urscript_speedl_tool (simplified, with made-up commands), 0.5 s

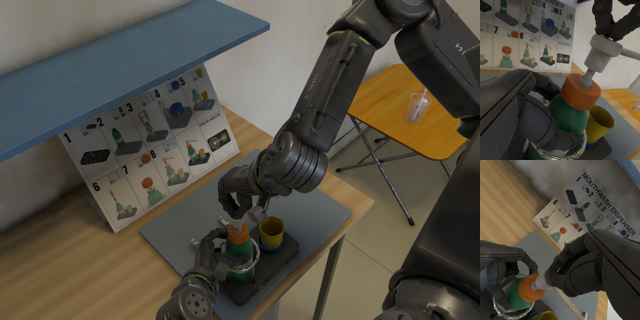R -20 559 437, -2 100 1, -78 -3 63, 0, tips 13 36 102, 19 46 104, 5 46 104, -8 34 55, -18 33 50. L -23 671 435, 73 47 49, 55 1 -83, 48, tips 13 -9 105, 20 -69 105, 5 -69 105, -9 -36 47, -18 -35 43. Base. Camera 800, -2 70 71, 100 3 0

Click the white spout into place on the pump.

right: speedl(in_tool([0.000, 0.000, 0.011, 0.01, 0.00, 0.00]), a=5)
right: rq_move(197)
right: set_thumb([-0.002, -0.016, 0.003])
right: set_index([0.003, 0.008, 0.003])
right: set_middle([0.001, 0.006, 0.002])
right: set_ring([0.000, 0.000, 0.000])
right: set_little([0.000, 0.000, 0.000])
left: speedl(in_tool([0.000, 0.000, 0.000, 0.00, 0.00, 0.00]), a=5)
left: rq_move(150)
left: set_thumb([0.000, 0.000, 0.000])
left: set_index([0.000, 0.000, 0.000])
left: set_middle([0.000, 0.000, 0.000])
left: set_ring([0.000, 0.000, 0.000])
left: set_little([0.000, 0.000, 0.000])
set_base([0.000, 0.000, 0.000])
